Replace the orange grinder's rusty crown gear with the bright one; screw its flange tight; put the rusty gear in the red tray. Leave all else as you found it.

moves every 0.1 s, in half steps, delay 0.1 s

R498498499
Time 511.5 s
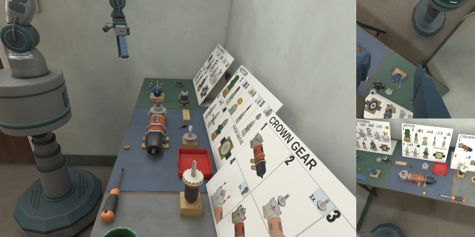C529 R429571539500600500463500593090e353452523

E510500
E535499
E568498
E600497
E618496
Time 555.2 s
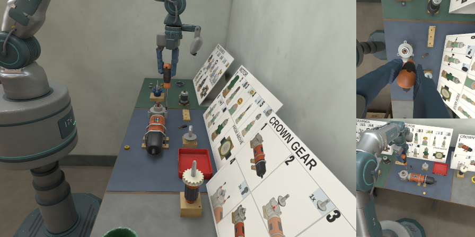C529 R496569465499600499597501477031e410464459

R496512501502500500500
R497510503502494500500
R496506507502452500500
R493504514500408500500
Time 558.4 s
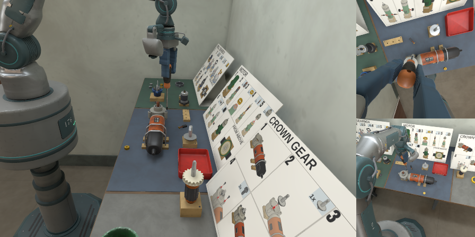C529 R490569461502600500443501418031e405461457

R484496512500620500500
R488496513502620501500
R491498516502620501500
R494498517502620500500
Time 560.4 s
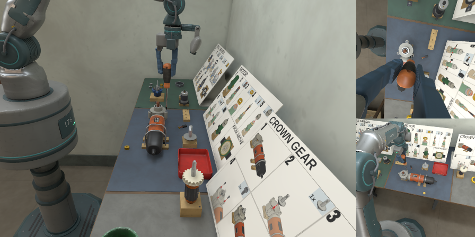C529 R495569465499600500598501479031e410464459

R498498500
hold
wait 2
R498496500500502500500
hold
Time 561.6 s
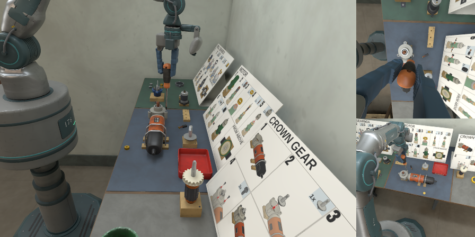C529 R495569466499600500597501477031e410464459

R495508497
R498510499500492500500
R496508507500452500500
R491504514500408502500
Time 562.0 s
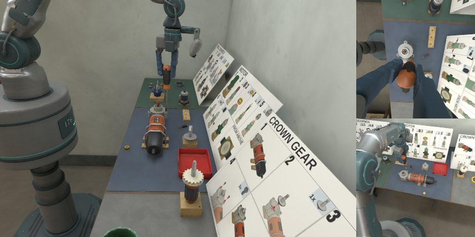C529 R495571465500600500598500482031e410464459

R488504515500384502500
R485504513502378502500
R483504509503376503500
R482504508502378504500
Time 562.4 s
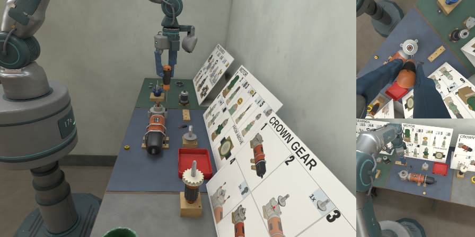C529 R493571468500600499581501559031e409464460

R480504504502378504500
R478504501501378504500
R479504496502378504500
R479504494501378504500
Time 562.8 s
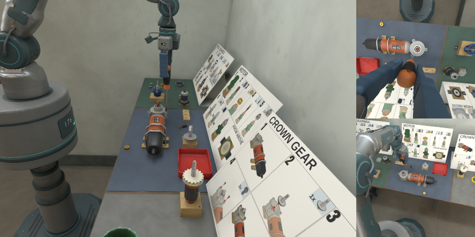C529 R490571469500600498508502600031e407462461

R482504489500378504500
R485504488499378504500
R488504483498378504500
R491504482497378503500
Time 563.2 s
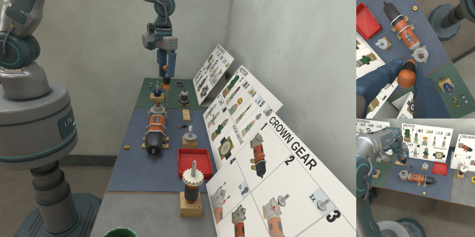C529 R487571467501600498429502570031e404461460

R495504481497378502500
R497504481498378501500
R502504481498378500500
R506504484498378500500
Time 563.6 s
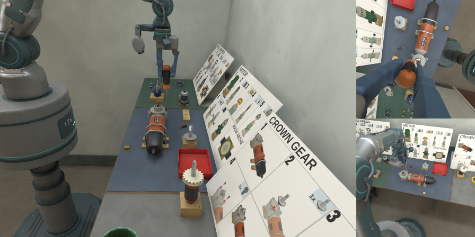C529 R487571463502600499400502491031e403460459

R511504488498378500500
R513504490498378499500
R515504493498378499500
R514502498500386497500
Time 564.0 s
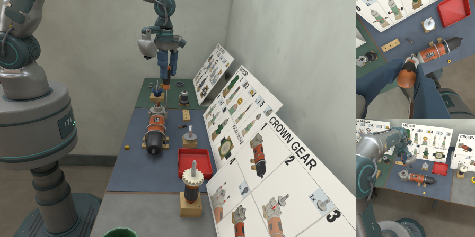C529 R490571461501600500452501412031e405461457

R509492500501426497500
R503484501501470497500
R498482500
R496488499500508498500
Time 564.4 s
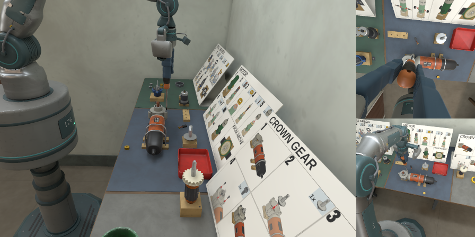C529 R491569461502600501483501402031e405461457

R490496500500548500500
R486498503500592502500
R481498506501616502500
R482496508500620500500
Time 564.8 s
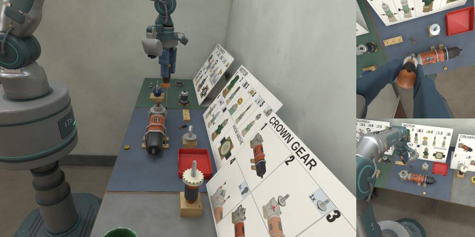C529 R490569461502600500443501418031e404460457

R485496510500620500500
R488496513502620501500
R491498516501620503500
R494498517500620500500
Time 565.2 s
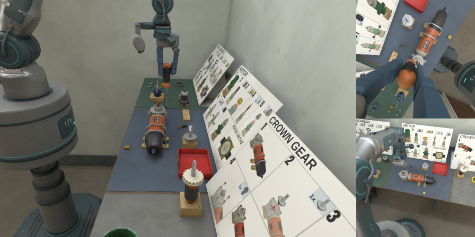C529 R487569464501600499400501501031e402459458

R498498518500620500500
R500496516502620500500
R504498514502620499500
R507498512500620497500
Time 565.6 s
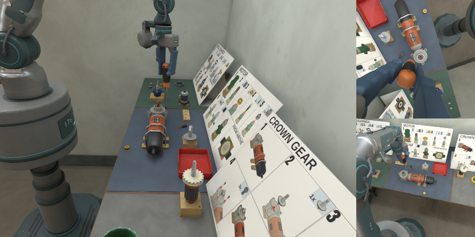C529 R487569467500600499436501577031e403460460

R511498512500622497500
R513496509499622497500
R515496504501620498500
R514498501500620498500
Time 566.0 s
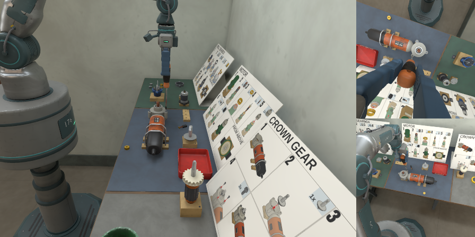C529 R490569469500600498506502600031e405461461

R513498496500622498500
R514496492500622500500
R512496489500620500500
R509498487499620499500
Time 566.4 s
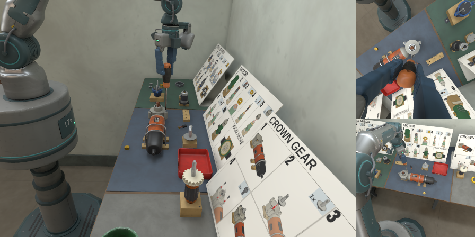C529 R494569468499600499586502551031e409463460

R506498485498620499500
R505496485499614497500
R501496490500574498500
hold
